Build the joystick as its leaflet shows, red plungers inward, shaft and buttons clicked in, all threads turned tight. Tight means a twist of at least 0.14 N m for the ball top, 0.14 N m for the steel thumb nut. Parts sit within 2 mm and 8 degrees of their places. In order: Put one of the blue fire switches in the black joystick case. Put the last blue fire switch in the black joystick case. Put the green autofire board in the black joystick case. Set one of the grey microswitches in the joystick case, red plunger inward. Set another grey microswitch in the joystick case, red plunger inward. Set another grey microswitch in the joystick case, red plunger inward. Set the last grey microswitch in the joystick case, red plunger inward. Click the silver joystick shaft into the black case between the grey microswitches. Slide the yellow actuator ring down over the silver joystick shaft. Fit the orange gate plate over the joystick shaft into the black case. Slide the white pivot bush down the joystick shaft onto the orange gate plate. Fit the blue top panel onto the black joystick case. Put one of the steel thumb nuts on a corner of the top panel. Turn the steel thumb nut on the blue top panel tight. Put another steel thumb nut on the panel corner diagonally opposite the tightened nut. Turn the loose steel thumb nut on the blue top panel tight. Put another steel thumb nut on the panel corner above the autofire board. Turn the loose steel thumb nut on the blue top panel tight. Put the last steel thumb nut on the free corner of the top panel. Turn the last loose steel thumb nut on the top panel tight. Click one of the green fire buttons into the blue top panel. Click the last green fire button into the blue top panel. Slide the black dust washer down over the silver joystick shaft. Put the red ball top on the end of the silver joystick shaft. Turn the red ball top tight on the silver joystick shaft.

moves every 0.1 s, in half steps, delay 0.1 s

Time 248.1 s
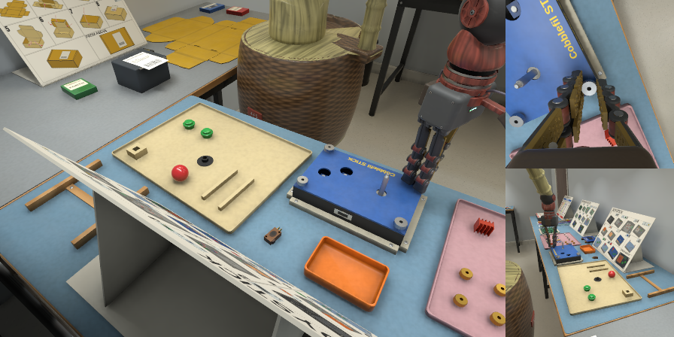C542 R572599356500600501584500554018e548454424

R501496504498448500500
R501496506500404500500
R499496504500380500500
R500496502500374500500
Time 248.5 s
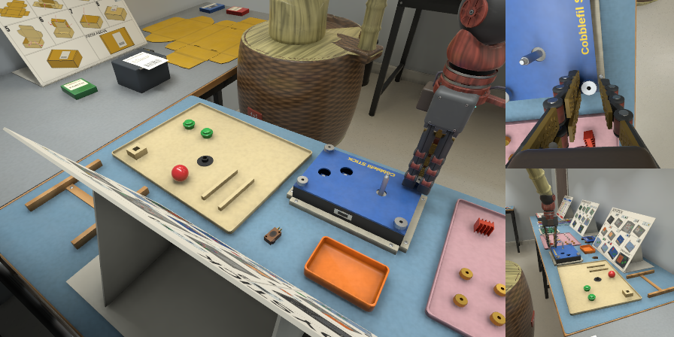C542 R572599356500600500543500590025e548453425

R500496502500372500500
R499496504500372500500
R499496504500374500500
R499498504500374500500
